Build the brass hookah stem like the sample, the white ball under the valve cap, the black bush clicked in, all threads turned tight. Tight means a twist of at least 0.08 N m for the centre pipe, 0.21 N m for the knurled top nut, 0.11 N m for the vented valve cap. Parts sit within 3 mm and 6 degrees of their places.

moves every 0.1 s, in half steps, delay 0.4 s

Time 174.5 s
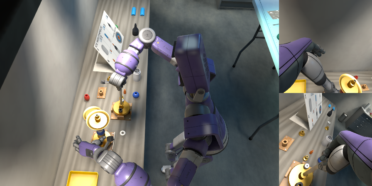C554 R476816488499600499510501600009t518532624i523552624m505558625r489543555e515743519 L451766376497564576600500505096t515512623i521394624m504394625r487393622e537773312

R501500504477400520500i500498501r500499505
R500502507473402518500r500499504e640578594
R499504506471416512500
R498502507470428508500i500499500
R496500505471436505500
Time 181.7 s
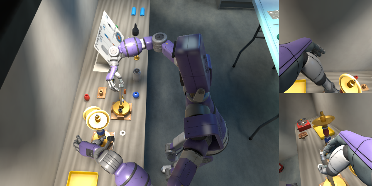C554 R475816487552571452432500426024t515527624i524566626m507566625r490540566e536773543 L451766376496564576600500505096t515512623i521394624m504394625r487393622e537774312

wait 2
R500500500500498500500t500503501i500495500m500495500
hold
Rt500504500i500494500m500494500
Rt500506500i500494500m500494500
Rt500506500i500494500m500494500
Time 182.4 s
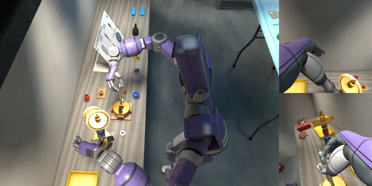C554 R475817487552571452432500427024t515527624i524566626m507566625r490540566e536773543 L451766376496564576600500505096t515512623i521394624m504394625r487393622e536774312

Rt500505500i500494500m500494500
Rt500500499i500494499m500499499
Rt501512496i499494498m499494497
Rt504532486i497486494m498485492r500500498
Rt507548472i494478488m498477486r500500497
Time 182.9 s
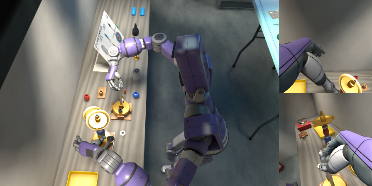C554 R475817487552571453433500426011t515532625i524558626m507558626r490540566e535773542 L451766376496564576600500505096t515512623i521394624m504394625r487393622e536774312

R500500500t509551466i494476486m498475484
Rt509549467r500500497
Rr500500497
R500500500500504500500i494476486
R501500502500520500500t509548468m498474484r500500497
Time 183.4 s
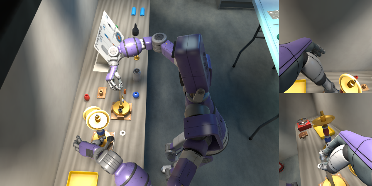C554 R475817487552571453433500426005t514535624i525554625m505556625r490540564e536773542 L451766376496564576600500505096t515512623i521394624m504394625r487393622e536774312

R502500503500536500500e550486529
R505500506499550498500r500501497
R505502506499556498500
R506502505499560498500
R506502505500560500500t511547469i494475486m498472482r500501499
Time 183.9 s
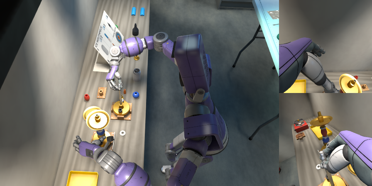C554 R475817487548571449427500432005t514536624i524554625m506557625r490540560e538773544 L451766376497564577600500505096t515512623i521394624m504394625r487393622e537774312

R506504505500560500500
R505504504499558498500m497469480r500501499
R504504505499552498500t515544471m497468479r500501499
R502506503498544501500
R500504503498532501500i494474485m496467477
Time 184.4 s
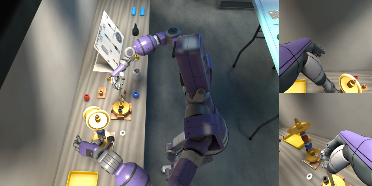C554 R475816488517572432403500475004t510538622i524554625m506560627r490542557e557769552 L451766376496564577600500505096t515512623i521394624m504394625r487393622e537774312

R498504504t519542473m496466476
hold
hold
Ri494476487m497468479
Rt510522491i497488495m498483492
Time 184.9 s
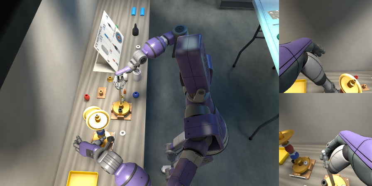C554 R476816487492571430401501512003t507540621i524554625m507561627r490543556e567767555 L451766376497564577600500505096t515512623i521394624m504394625r487393622e537774312

Rt499500500i500501500m501500500
Rt500499500m501501500
R498504504t500499500i500502500m500502500
Rt501499499i500501499m499502499
R499500506t500499499i500503499m500503499
R502490526t504492501i500510500m500506499r500499504
R505480546t506488502i499514500m500507499r500499505
R509476554t506490502i499512500m499504499r500499506
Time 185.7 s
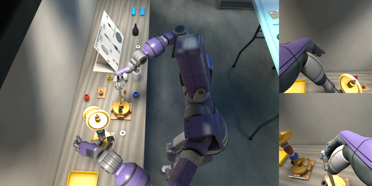C554 R476816488492571430401501512008t507536623i524556625m508562628r490543556e568767555 L451766376496564576600500505096t515512623i521394624m504394625r487393622e537774312

R507480548t504496501i500505500r500499505
R503486530i500500501r500499505
hold
hold
R500500500500502500500i500499500
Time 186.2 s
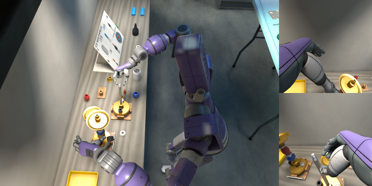C554 R477813495491571430401501513030t513525624i523569625m507569626r490542561e572766555 L451766376496564576600500505096t515512623i521394624m504394625r487393622e537774312

hold
hold
Rt501500500
Rt501496501i500505501m499496497
Rt500485502i497517502m499483486
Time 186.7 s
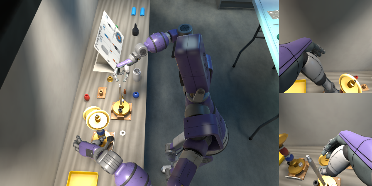C554 R477812499491571430401500513029t514525624i523569626m506569626r490541566e575765555 L451766376496564576600500505096t515512623i521394624m504394625r487393622e537774312

Rt500472501i496529500m499476469
Rt500468498i495530497m500479460
Rt501476497i494521496m501492467
Rm501498479
Ri497503499
Rt500499500
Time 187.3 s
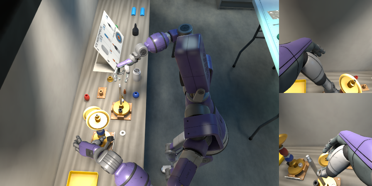C554 R477812499491571430401500513043t515512626i521585628m505553611r490541566e575765555 L451766376496564576600500505096t515512623i521394624m504394625r487393622e537774312

R497506502t500502501i500497501m500500498
R481528512498506501500t500508502i500492502
R467554526497514500500t500512501i500487501
R455578540496524501500t499512501i499485501
R452588549496532501500t499510500i499488500
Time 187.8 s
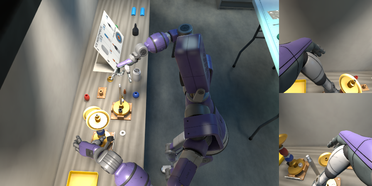C554 R477812499491571430401500513072t516488623i515606624m506543575r490541566e575765555 L451766376496564576600500505096t515512623i521394624m504394625r487393622e537774312

R466572544496530501500t500510500i500489500
R480544530498524501500t500510500i500496500
R490530523498520501500t500503500i500496500
R492528519498518501500t500502500i500498500
R493528520498518501500t500502500
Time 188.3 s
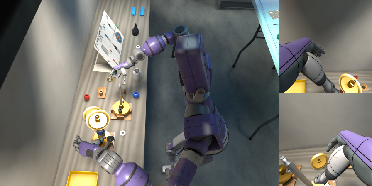C554 R468826506480569430404501528050t515502625i515589625m506544574r490541566e568768555 L451766376496564576600500505096t515512623i521394624m504394625r487393622e537774312

R490528520498520501500
R490526520498520501500
R491536527500528500500t500504500i500494500
R492546539500540500500t500499500i500499500e498534494
R491552545500550500500t500503500i500496500
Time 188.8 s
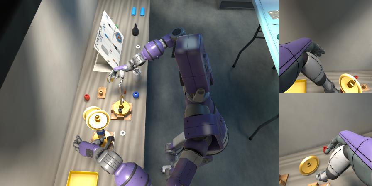C554 R464835512468567434410501544038t515510625i515582625m506544574r490541566e566772554 L451766376496564576600500505096t515512623i521394624m504394625r487393622e537774312

R491554550500558500500t500499500i500503500
R496562556503566498500
R498564562505572494500
R500562563504576489500
R501556560503574488500e454556467
